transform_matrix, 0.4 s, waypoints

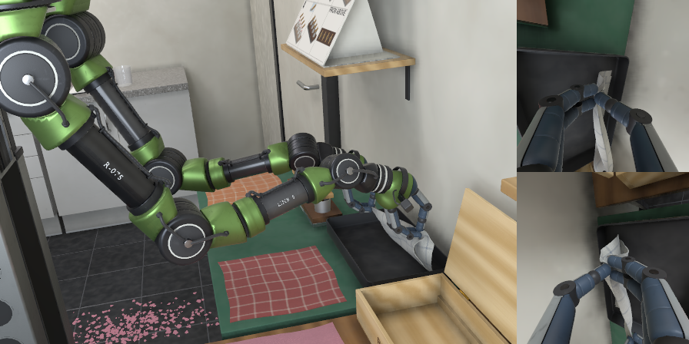R 774 -108 119, 50 0 -87, -87 1 -50, 0, tips 0 2 142, 12 15 146, -12 17 145. L 742 101 91, 48 0 -88, 88 1 48, 0, tips 0 -3 142, 12 -15 145, -12 -17 145. Base. Camera 308 -1084 695, 12 92 -37, 98 -17 -10
right matrix: -0.006 -0.867 0.498 0.774 -1.000 0.007 0.000 -0.108 -0.004 -0.498 -0.867 0.119; gripper: 0.000; thumb: 0.000 0.002 0.142; index: 0.012 0.015 0.146; middle: -0.012 0.017 0.145
left matrix: -0.008 0.876 0.482 0.742 1.000 0.010 -0.001 0.101 -0.005 0.482 -0.876 0.091; gripper: 0.000; thumb: 0.000 -0.003 0.142; index: 0.012 -0.015 0.145; middle: -0.012 -0.017 0.145
base: 0.000 0.000 0.000

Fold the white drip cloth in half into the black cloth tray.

right matrix: -0.006 -0.867 0.499 0.774 -1.000 0.008 0.000 -0.108 -0.004 -0.499 -0.867 0.120; thumb: 0.000 0.011 0.137; index: 0.012 0.006 0.142; middle: -0.012 0.011 0.143
left matrix: -0.008 0.876 0.482 0.742 1.000 0.009 0.000 0.101 -0.004 0.482 -0.876 0.091; thumb: 0.000 -0.011 0.137; index: 0.012 -0.006 0.142; middle: -0.012 -0.012 0.143
